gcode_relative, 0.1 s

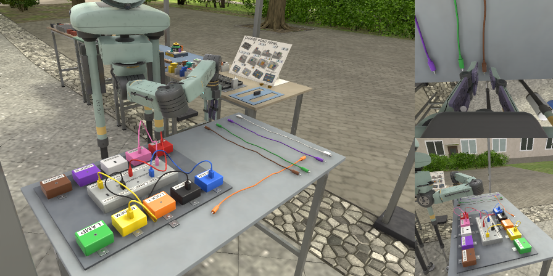R 315 330 72, -1 0 -100, 31 -95 0, 24. Base. Camera 1501 -171 628, -82 34 -46, 37 93 3

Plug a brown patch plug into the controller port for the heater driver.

G91 G1 X0.1 Y0.2 Z-1.4 A-0.1 B-0.2 C0.3 S23.8
